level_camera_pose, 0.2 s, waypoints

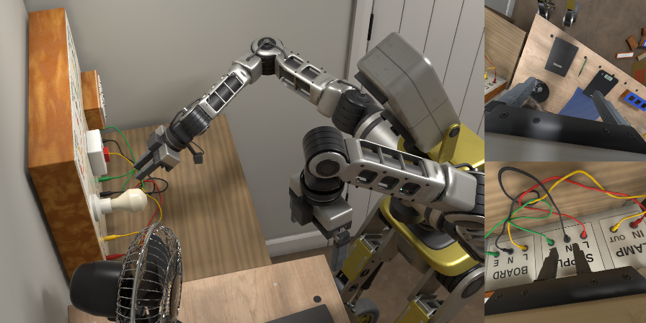R -294 1227 1170, -74 66 -17, 22 0 -98, 28. L 106 895 686, 0 100 0, 50 0 -87, 110. Base. Camera 1367, -2 72 70, 100 2 0
R427807543426566483522500402028 L527724422500600500550500413110 B500500500

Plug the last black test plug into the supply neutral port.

R437801545427566483522500403028
